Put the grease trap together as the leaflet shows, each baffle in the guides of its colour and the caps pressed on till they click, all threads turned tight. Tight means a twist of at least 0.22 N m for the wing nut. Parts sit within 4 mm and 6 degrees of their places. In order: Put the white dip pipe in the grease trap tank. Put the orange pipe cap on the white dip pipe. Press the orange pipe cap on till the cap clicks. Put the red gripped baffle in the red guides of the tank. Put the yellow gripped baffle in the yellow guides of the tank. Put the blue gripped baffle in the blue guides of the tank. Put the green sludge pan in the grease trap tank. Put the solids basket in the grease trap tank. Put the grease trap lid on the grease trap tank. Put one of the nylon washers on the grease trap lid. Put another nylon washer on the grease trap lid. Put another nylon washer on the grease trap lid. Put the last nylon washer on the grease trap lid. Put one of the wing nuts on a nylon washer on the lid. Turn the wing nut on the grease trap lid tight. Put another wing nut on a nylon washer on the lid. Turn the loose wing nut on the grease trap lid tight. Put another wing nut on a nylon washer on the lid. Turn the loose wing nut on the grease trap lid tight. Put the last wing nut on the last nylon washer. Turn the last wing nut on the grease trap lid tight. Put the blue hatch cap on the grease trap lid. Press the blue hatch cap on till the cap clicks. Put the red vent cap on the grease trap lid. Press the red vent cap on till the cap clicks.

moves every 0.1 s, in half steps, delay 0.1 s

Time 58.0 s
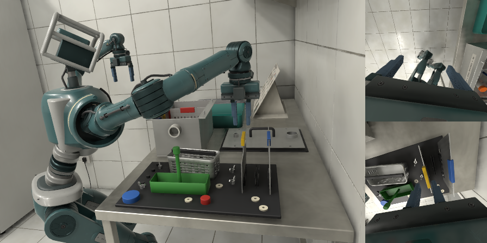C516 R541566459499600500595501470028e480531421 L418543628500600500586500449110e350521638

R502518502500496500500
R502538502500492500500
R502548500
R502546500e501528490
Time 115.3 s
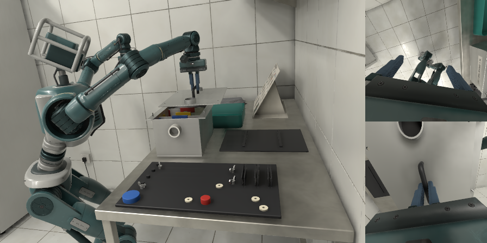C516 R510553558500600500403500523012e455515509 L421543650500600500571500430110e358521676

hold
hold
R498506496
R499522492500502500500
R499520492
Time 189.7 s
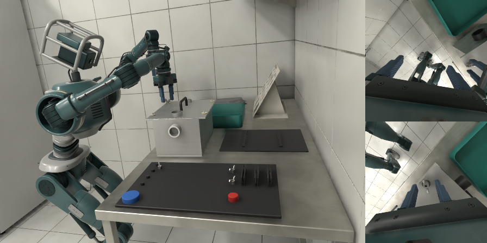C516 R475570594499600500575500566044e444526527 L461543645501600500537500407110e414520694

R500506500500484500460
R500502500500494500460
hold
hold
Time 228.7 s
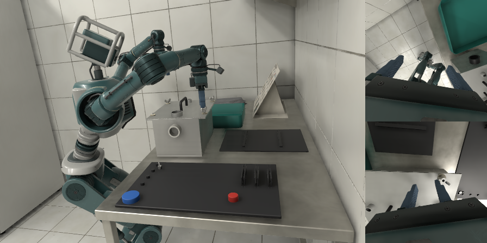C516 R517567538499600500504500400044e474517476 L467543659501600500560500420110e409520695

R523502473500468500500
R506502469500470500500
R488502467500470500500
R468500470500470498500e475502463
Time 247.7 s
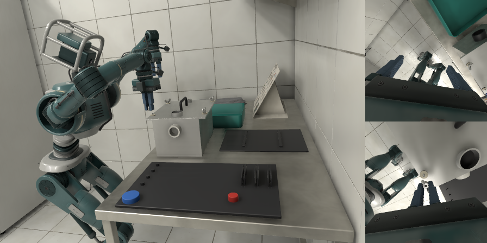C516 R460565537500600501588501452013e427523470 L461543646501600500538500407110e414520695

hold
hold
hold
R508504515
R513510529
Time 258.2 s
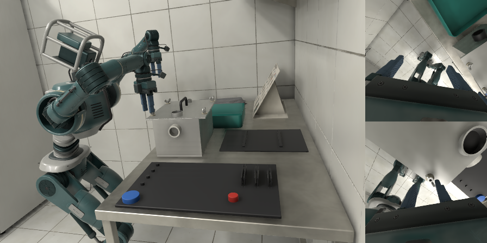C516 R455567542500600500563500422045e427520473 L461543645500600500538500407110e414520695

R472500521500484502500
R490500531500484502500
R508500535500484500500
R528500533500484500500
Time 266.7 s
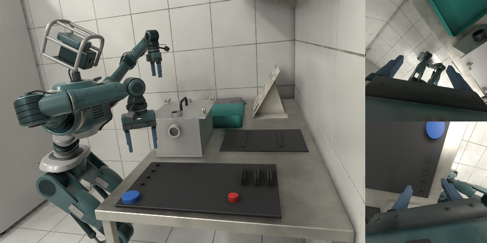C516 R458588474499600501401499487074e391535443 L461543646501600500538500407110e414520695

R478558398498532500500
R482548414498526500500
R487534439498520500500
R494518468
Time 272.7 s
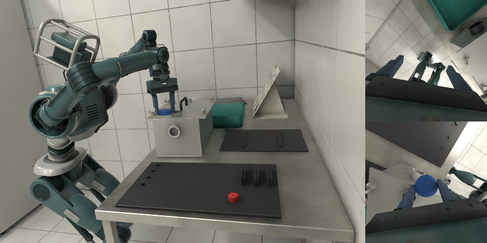C516 R480563522499600500410499456055e429517472 L459543637501600500538500407110e412520686

R526484567500488500500
R515490541500492500500
R509496521
R503498508
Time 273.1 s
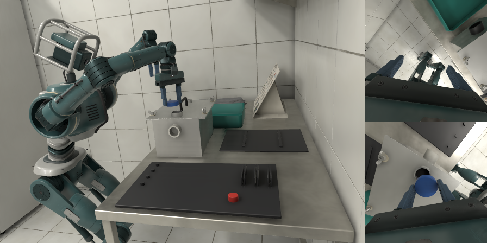C516 R485561534499600500414499449055e433517481 L459543637501600500538500407110e412520686

hold
hold
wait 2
R509512489
R515524478
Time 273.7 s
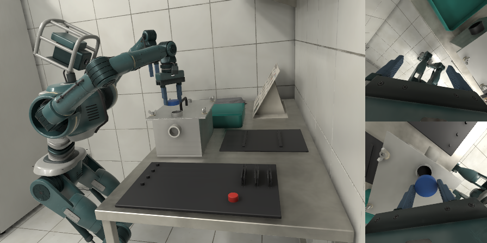C516 R485560535499600500414499449055e433517482 L459543637501600500538500407110e412520686

R515526474
R510518481
R505514489
R502514498
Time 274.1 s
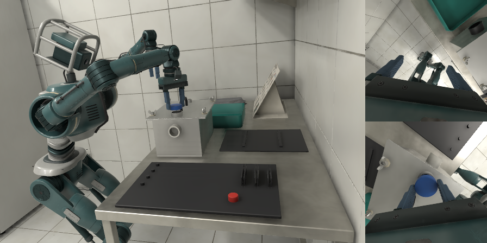C516 R488565530499600500414499449055e434519480 L459543637501600500538500407110e412520686

R500510500
R500508500
R500508500
R500512500
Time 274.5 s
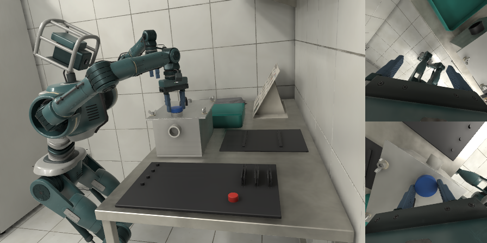C516 R488567530499600500414499449055e434520479 L459543637501600500538500407110e412520686

R500514500
R500516500
R500510500
hold
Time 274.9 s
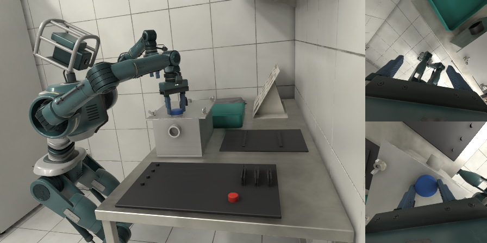C516 R488570530499600500414499449055e434521479 L459543637501600500538500407110e412520686

hold
R500506500500500500510
R500506500500500500509
R500502500
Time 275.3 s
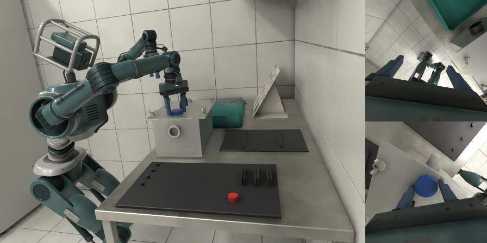C516 R488571530499600500414499449065e434521478 L459543637501600500538500407110e412520686

hold
R500494500
R500474500
R500456500e491478511
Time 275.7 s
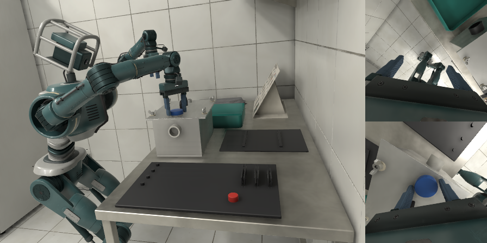C516 R488569530499600500414499449064e434521479 L459543637500600500538500407110e412520686

R500464502e491480509
R500486500500500500460
R500502500
R500504500
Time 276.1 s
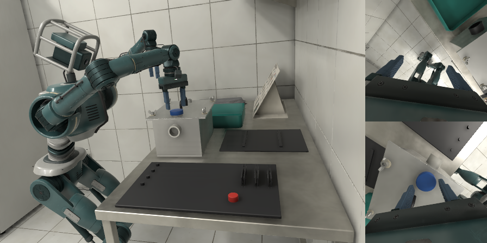C516 R488564530499600500414499449057e433518480 L459543637501600500538500407110e412520686

R500506500
R500508500
R500518500
R500526500
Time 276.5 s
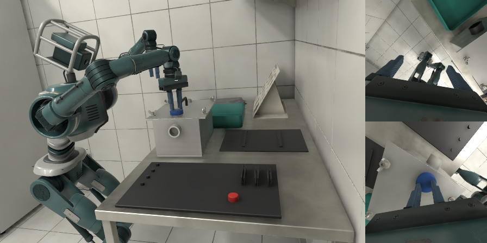C516 R488565530499600500414500449024e433519480 L459543637501600500538500407110e412520686

R500530500
R500538500
R500538500
R500534500
R500512500
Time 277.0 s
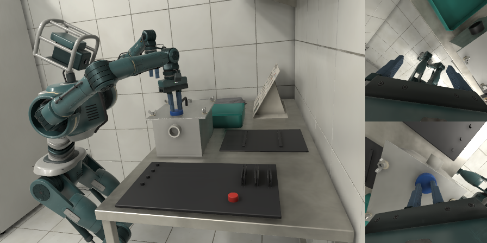C516 R488567530500600500414500449023e434519479 L458543637501600500538500407110e412520686

R500490500
R500486500
hold
hold
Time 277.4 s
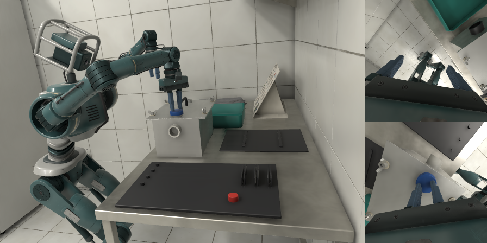C516 R488565530499600500414499449024e433519480 L459543637500600500538500407110e412521686

R500498500
R500498500
hold
hold
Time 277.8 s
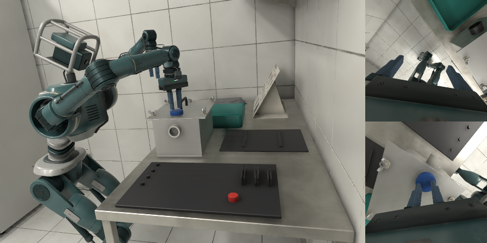C516 R488565530499600500414499449024e433519480 L459543637501600500538500407110e412520686

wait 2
R497488478500504500524
R496476450500512500500
R493476412500520500500
R490486384500526500500
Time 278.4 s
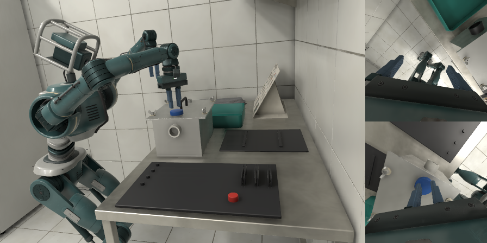C516 R487562524499600500411500454024e431518477 L459543637501600500538500407110e412520686

R490492368500528500500
R488496366500528500500
R488498368500528500500
R488500368500530500500e453510445
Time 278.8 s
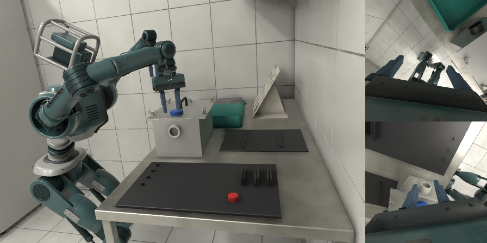C516 R485560497500600500404500472044e422519462 L459543637501600500538500407110e412520686

R490500368498530502500e456510455
R490500368498528500500e461512460
R490502366500528500500
R488502366500528500500
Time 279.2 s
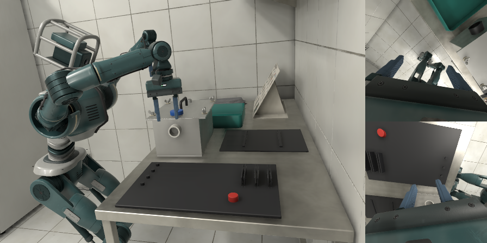C516 R482560465499600501400499496048e411523449 L459543637501600500538500407110e412521686

R488504368498528500500
R490512370498528500500
R489530376498530500500
R490554384500530500500
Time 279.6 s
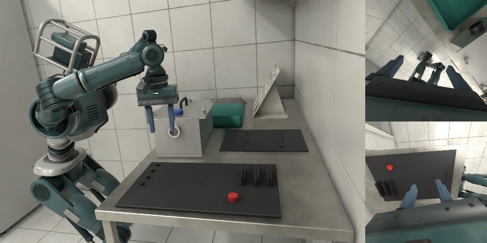C516 R479563438499600501401499517048e407527445 L459543637501600500538500407110e412520686

R493582406500528500500
R495604428498528500500
R497620458498528500500e490540481
R498624480498528500500
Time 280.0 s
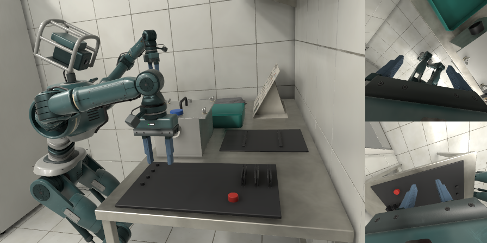C516 R478580423499600500406499534048e407534442 L459543637501600500538500407110e412520686

R499606494500524498500
R500576498500516498500
R500540500500508500500
hold
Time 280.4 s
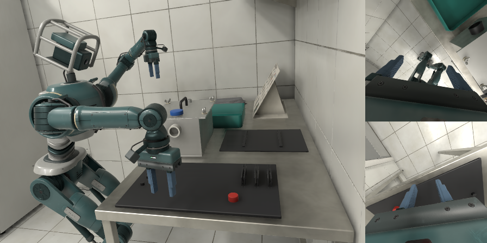C516 R477600422499600500412499548048e405541439 L459543637501600500538500407110e412520686

hold
hold
B501500501
B509498505
B523496513
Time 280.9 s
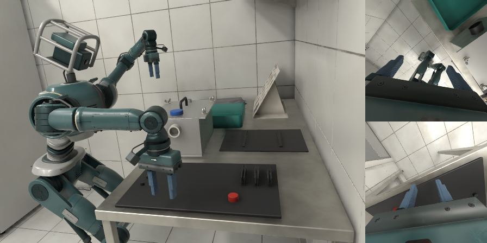C516 R478600422499600500412499548048e405541439 L459543637501600500538500407110e412520686

B539493522
B550491528
B554491530
B552491529
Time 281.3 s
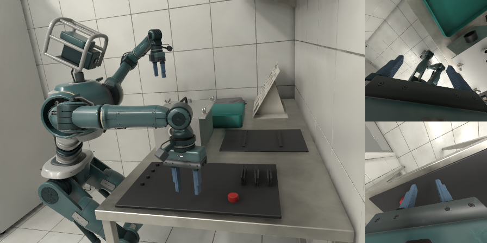C516 R503600424499600500409499542048e434541437 L470543638501600500544500410110e421520683

B542493524
B528495516
hold
hold
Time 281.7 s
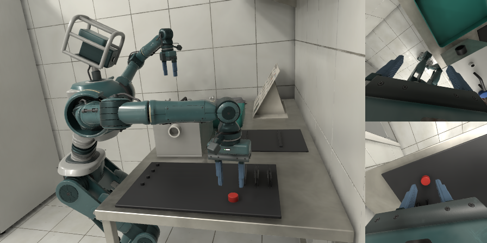C516 R527601429498600500407498536048e453541437 L481543639500600500549500413110e428520682

hold
hold
hold
hold
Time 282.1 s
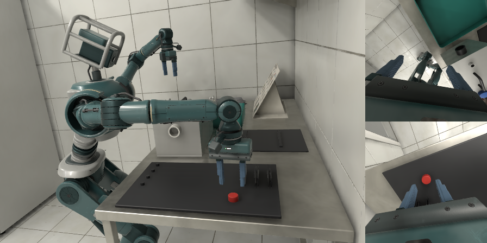C516 R526600428499600500407499536048e452541437 L480543639500600500549500413110e427520682

R500502500
R500518502
R500536504
R500546502
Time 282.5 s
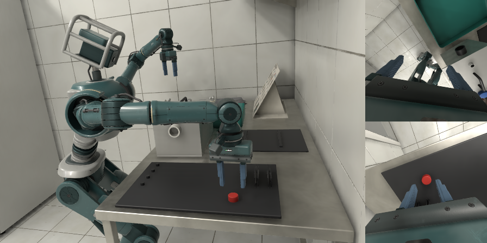C516 R526603429499600500407499536048e452542437 L480543639501600500549500413110e427520682

R500546502
R500538500
R500526500
R500514500
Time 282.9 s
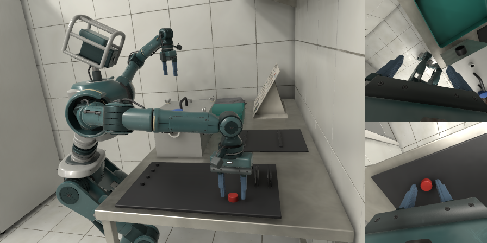C516 R526612429499600500407499537048e453546437 L480543639501600500549500413110e428520682

hold
hold
R500500500500500500460
R500500500500500500460
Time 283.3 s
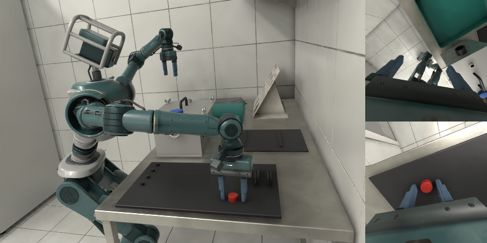C516 R526613429499600500407499536048e453546437 L480543639501600500549500413110e427520682

R500500500500500500460
R500500500500500500464
hold
hold
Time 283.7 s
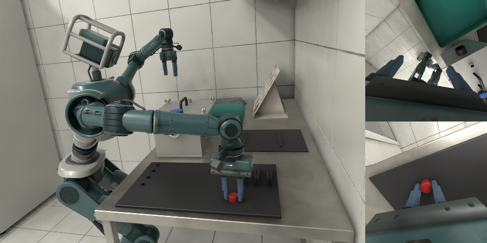C516 R526613429499600500407499536028e453546437 L480543639501600500549500413110e427520682

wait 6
R500474500500494500500
R500444500500488500500
R500406500500484500500
R500384500500480500500
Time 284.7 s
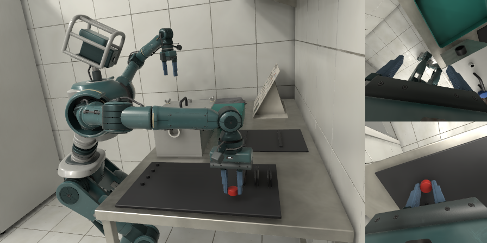C516 R526602429499600500405499530028e452543437 L480543639501600500549500413110e428520682

R500370500500476500500
R500368502500474500500
R499370510500474500500e513444527
R497374525500476500500
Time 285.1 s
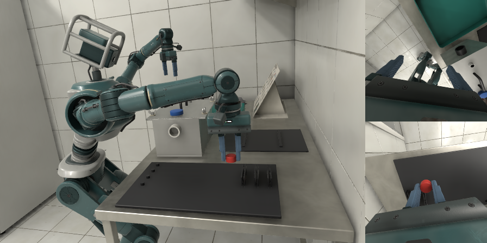C516 R526575430499600500401499512028e453533440 L480543639500600500549500413110e428520682

R492382547500476500500
R488398570500476500500
R483424595500476502500
R481448613500476502500
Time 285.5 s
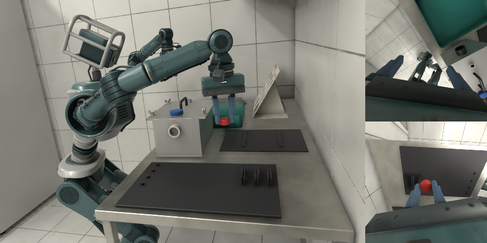C516 R524554444499600500400499495028e454523445 L480543639500600500549500413110e428520682

R479474623500476500500
R477490630500474500500
R477500630502476500500
R477502630502476502500e511482521
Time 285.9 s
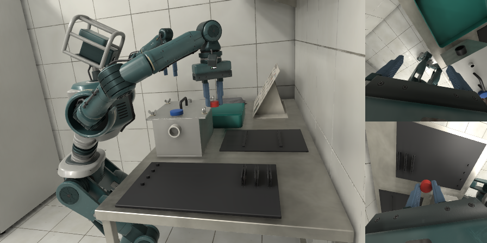C516 R520550470499600500403499477028e454521446 L480543639500600500549500413110e428520682

R477502630502476502500
R478500632502476500500
R478502632502476500500
R477502630500476500500
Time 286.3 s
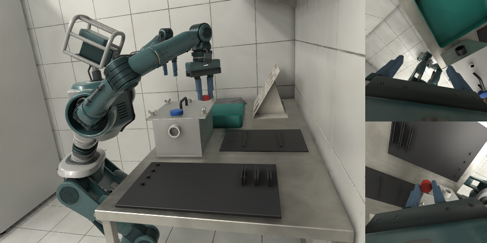C516 R516550494499600500407499462028e457517451 L480543639501600500549500413110e428520682

R477502628500476500500
R477500630502474500500e532476567
R477500630502474502500
R479500629502476502500
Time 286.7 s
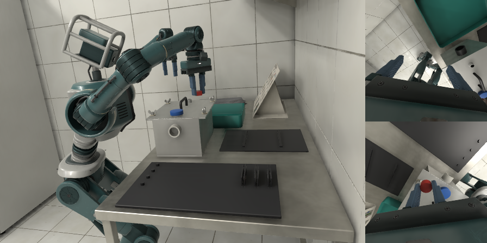C516 R511550524499600500417499444028e465512467 L480543639501600500549500413110e428520682

R479500629500476500500
R477500628500476500500
R475500628502476500500
R477502628502476500500
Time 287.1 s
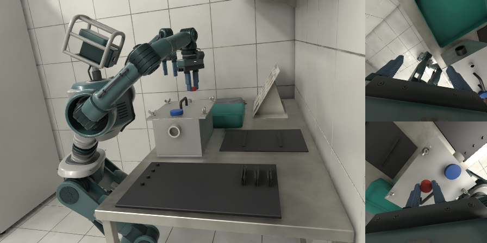C516 R507550548499600500426499432028e470510482 L480543639501600500549500413110e428520682

R479504627502476500500
R477510630500474500500
R479522625500476500500
R480536615502476498500
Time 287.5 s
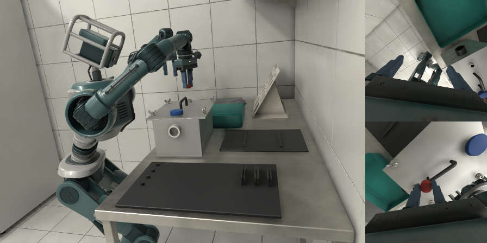C516 R502551575498600499440499420028e473510504 L480543639501600500549500413110e428520682

R486548584502480498500
R492550549502486500500
R498538518502492500500
R498522504
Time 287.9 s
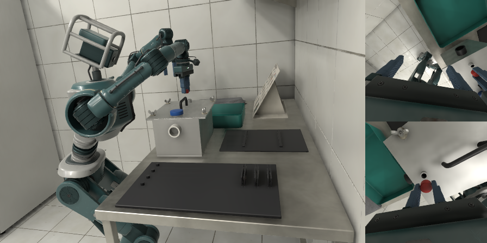C516 R499561590499600500451500413028e473516521 L480543639501600500549500413110e428520682

R500508500
hold
hold
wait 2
R511510493
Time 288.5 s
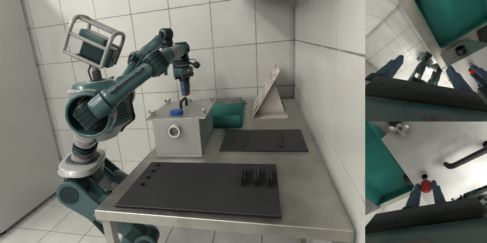C516 R499562590499600500451500413028e474516520 L480543639501600500549500413110e427520682

R521518487
R519520490
R508514497
R500510502
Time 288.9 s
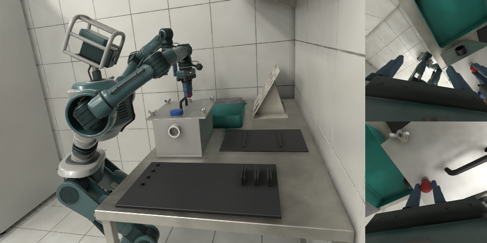C516 R502565589499600500451500413028e475518519 L480543639500600500549500413110e427520682

R500510500
R500510500
R500512500
R498514500
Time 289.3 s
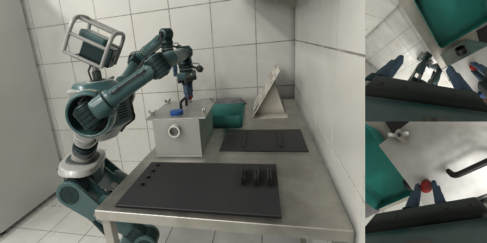C516 R502568589499600500451500413028e476519519 L480543639501600500549500413110e427520682

R498516500
R498512500
hold
hold
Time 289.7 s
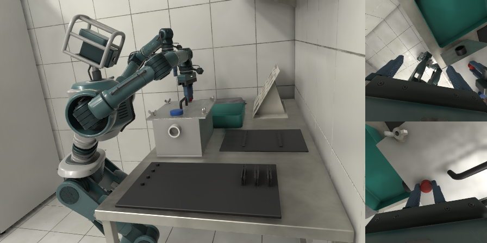C516 R503570589500600501451500413028e476519518 L480543639501600500549500413110e428520682

R498504500498498502510
hold
R500502500500500500500
hold
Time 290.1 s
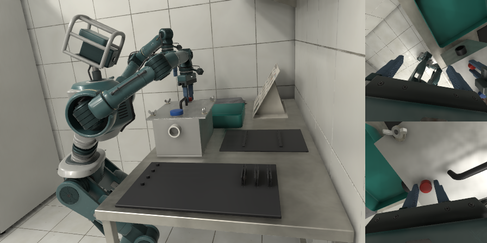C516 R502570589499600500452499412038e476520519 L480543639500600500549500413110e427520682

R500496500
R500474500
R500456500
R500466500
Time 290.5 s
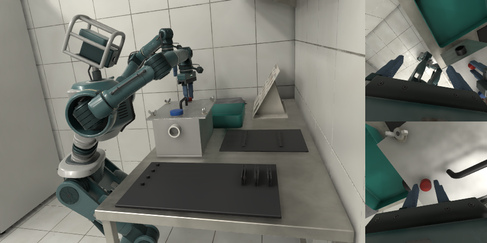C516 R502567589499600500451500413038e476519519 L480543639500600500549500413110e427520682

hold
hold
R500500500500500500470
R500500500
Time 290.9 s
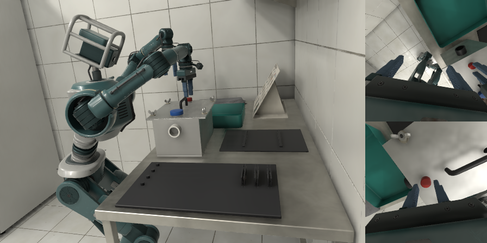C516 R502564589499600500451500413033e475518519 L480543639501600500549500413110e428520682

R500502500
hold
hold
hold
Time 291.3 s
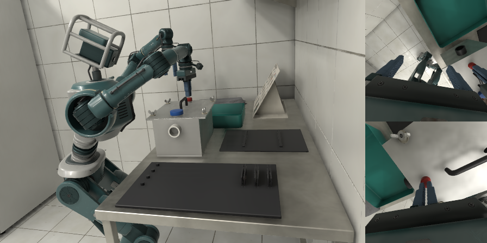C516 R502564589499600500451500413007e475518519 L480543639501600500549500413110e427520682

hold
R500502500
R500508500
R500518500
R500526500
R500530500
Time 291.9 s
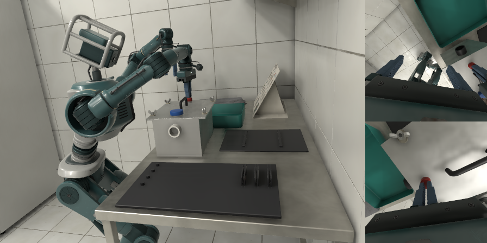C516 R502566589499600500451500413007e475518519 L480543639501600500549500413110e428520682

R500538500
R502540500
R500534500
R500512500
